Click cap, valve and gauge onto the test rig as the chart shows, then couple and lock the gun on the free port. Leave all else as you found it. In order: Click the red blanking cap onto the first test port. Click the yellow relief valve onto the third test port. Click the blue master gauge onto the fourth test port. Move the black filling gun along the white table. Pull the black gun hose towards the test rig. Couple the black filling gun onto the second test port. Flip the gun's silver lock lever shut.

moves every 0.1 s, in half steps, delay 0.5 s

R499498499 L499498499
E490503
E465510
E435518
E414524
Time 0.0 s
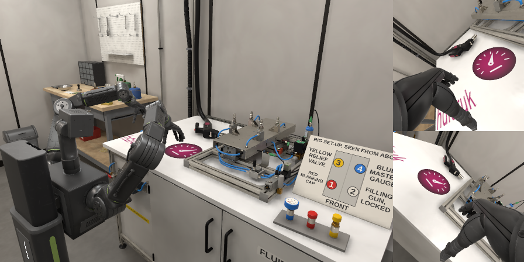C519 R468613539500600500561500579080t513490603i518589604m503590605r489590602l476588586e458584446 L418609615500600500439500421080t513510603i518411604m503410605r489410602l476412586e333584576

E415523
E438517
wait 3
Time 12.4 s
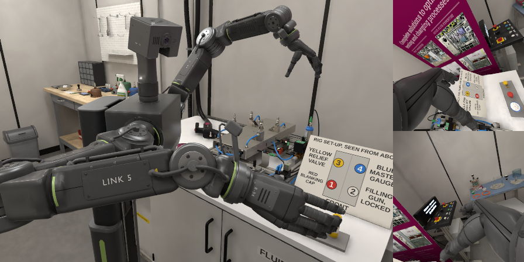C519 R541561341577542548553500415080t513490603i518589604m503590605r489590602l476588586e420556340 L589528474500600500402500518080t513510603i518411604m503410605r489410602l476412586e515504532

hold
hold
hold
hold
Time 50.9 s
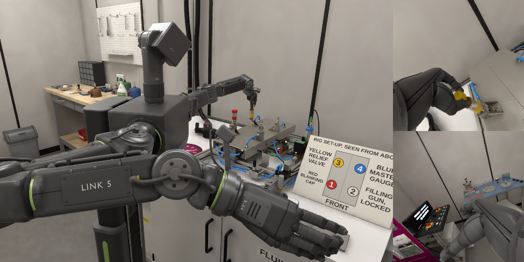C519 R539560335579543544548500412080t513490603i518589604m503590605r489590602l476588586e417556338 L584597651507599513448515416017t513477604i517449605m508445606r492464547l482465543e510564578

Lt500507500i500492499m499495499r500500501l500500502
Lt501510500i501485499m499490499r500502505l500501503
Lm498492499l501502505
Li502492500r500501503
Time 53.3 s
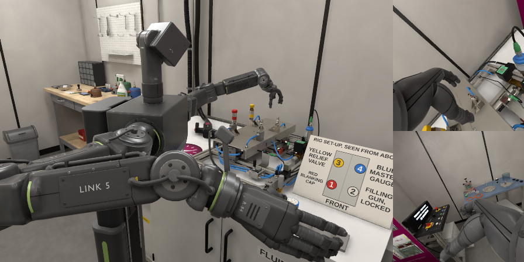C519 R538560334579543544548500412080t513490603i518589604m503590605r489590602l476588586e418556338 L608584603513599510418516445068t513502604i520420605m505421605r492466555l482467550e510564578

L515514354497540500500
L509516354497540500500
L502520354497540500500
L495522354498538499500
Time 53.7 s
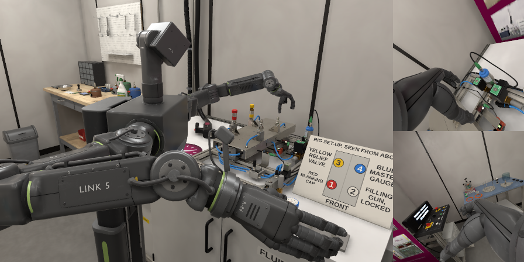C519 R538560334579542544548500412080t513490603i518589604m503590605r489590602l476588586e418556338 L614586580515599507408516463069t513502604i520420605m505420605r492466555l482467550e513564576

L489524354498538499500
L483526355498538499500
L477528358499538502500e528504486
L471532358499538502500e528502483
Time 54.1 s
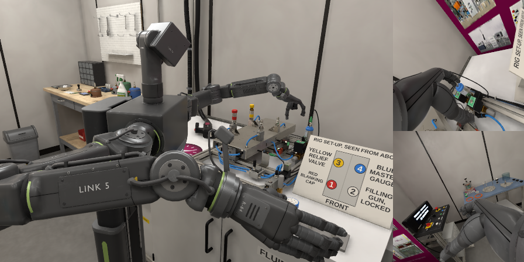C519 R538560334579542544548500412080t513490603i518589604m503590605r489590602l476588586e418556338 L617588556516599503403516484069t513502604i520420605m505420605r492466555l482467550e517565574

L466532362497538500500
L459536364498536499500
L455538366498536499500
L449540367500536500500
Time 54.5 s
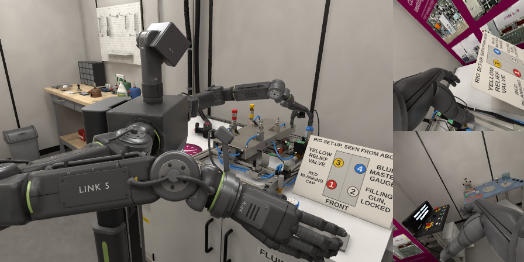C519 R538561334579542544548500412080t513490603i518589604m503590605r489590602l476588586e418556338 L615592532517599500402517505069t513502604i520420605m505420605r492466555l482467550e521566572

L447542371499536502500
L442544374499534502500
L438546376497532500500e536514469
L434548378498532499500e539518462
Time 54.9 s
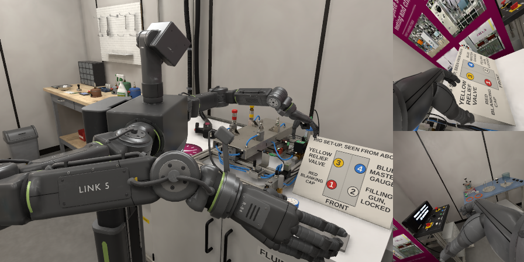C519 R538561334579542544548500412080t513490603i518589604m503590605r489590602l476588586e418556338 L609598509517599496405517525069t513502604i520420605m505420605r492466555l482467550e525567569

L431548381498532499500e540522457
L430548383499532502500e542530451
L434554391499530502500e539532452
L442562404499526502500e535538449
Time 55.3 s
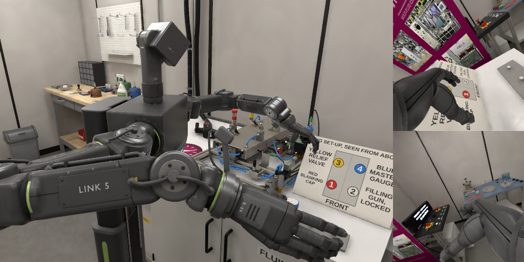C519 R538561334579542544548500412080t513490603i518589604m503590605r489590602l476588586e418556338 L600605488515599493411517543069t513502604i520420605m505420605r492466555l482467550e531570564

L455564429498520499500e524534461
L473560460
L486544485
L494526498
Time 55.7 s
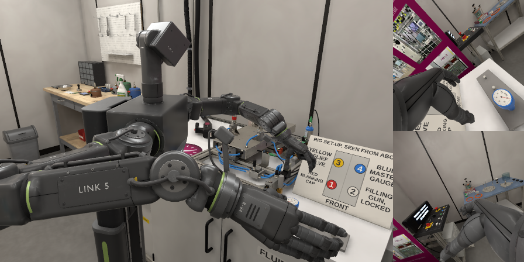C519 R538561334579542544548500412080t513490603i518589604m503590605r489590602l476588586e418556338 L589614468514599490421517558069t513502604i520420605m505420605r492466555l482467550e538574557

hold
hold
hold
hold
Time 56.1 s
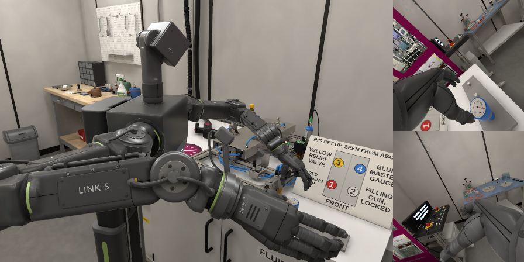C519 R538561334579542544548500412080t513490603i518589604m503590605r489590602l476588586e418556338 L584624458513598489426517565069t513502604i520420605m505420605r492466555l482467550e541580552

hold
hold
L499500504
hold
L499500504
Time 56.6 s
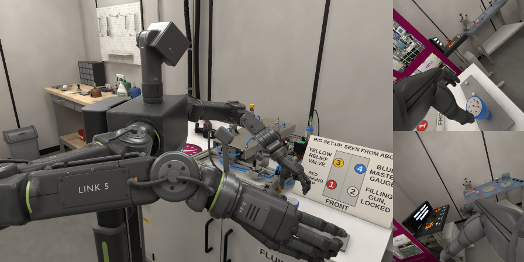C519 R538561334579542544548500412080t513490603i518589604m503590605r489590602l476588586e418556338 L584625458513598488426518565069t513502604i520420605m505420605r492466555l482467550e541580552

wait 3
L500520503
L500542503
L500562503
L500568503
L500562503
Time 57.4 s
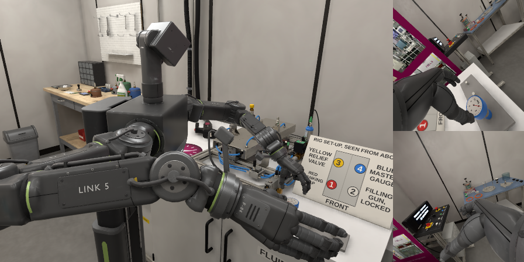C519 R538561334579542544548500412080t513490603i518589604m503590605r489590602l476588586e418556338 L584625459513598488426518565069t513502604i520420605m505420605r492466555l482467550e541580552

L500550503500500500500
L499530502
hold
hold
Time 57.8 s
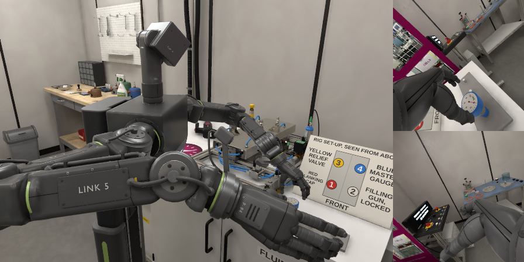C519 R538561334579542544548500412080t513490603i518589604m503590605r489590602l476588586e418556338 L584634459513598489426517565069t513502604i520420605m505420605r492466555l482467550e540584551

L498500503t500496500i500503500m500503500
Lt500494500i500505500m500505500
Li500505500m500505500
Lt500494500i500505500m500505500
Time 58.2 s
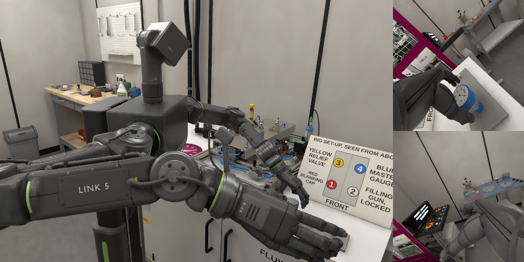C519 R538561334579542544548500412080t513490603i518589604m503590605r489590602l476588586e418556338 L585640459513599489426517565069t513502604i520420605m505420605r492466555l482467550e539588550

Lt500495500i500505500m500505500
Lt500495500i500506500m500505500
Lt500495500i500505500m500505500
Lt500500501i500505500m500505500
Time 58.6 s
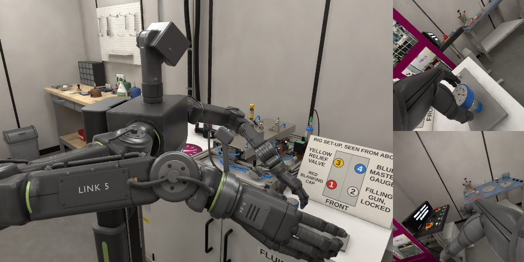C519 R538561334579542544548500412080t513490603i518589604m503590605r489590602l476588586e418556338 L584640459513598489426517565060t513497604i520424605m505424605r492466555l482467550e539588551

Lt500501500i500505500m500505500
Li500499500m500505500
Lt500501500i500498500m500505500
Lt500495500i500503500m500502500
